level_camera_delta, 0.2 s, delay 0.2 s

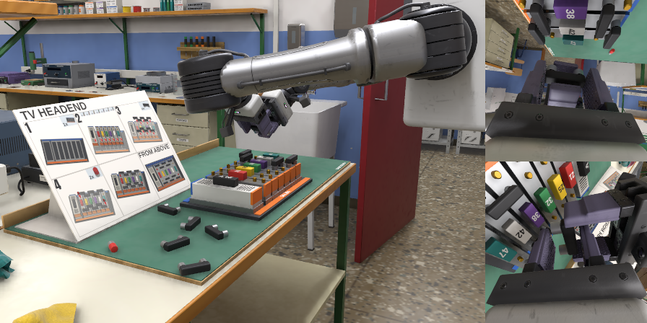R 51 237 1287, -53 64 -56, -44 -77 -47, 37. L 37 233 1272, 44 77 47, -74 0 68, 54. Base. Camera 417, 0 25 97, 100 1 0

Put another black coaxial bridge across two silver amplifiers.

R514484514498502498500 L494507495500502501490 B500500500
